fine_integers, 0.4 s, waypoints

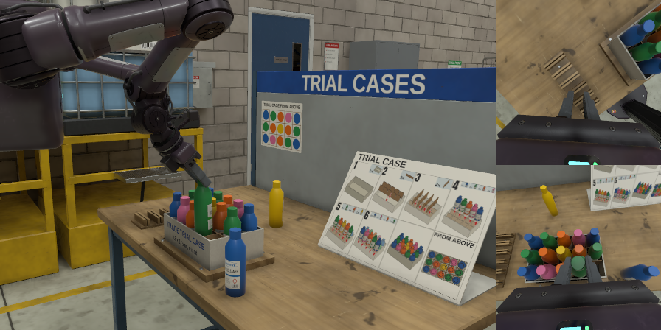R 454 -17 1042, 64 9 -76, 14 -99 0, 25. L 487 357 1018, 17 -12 -98, -57 -82 0, 18. Base. Camera 73 -1027 1290, 44 88 -19, 89 -45 1
45366,-1747,104196,-28977,-2033,-10580,2536,48700,35740,101763,29276,-9101,3075,1801,0,0,0

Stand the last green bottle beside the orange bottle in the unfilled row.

45378,-1700,102682,-29046,-2071,-10528,1950,48734,35697,101748,29299,-8993,3060,1801,-14,0,2
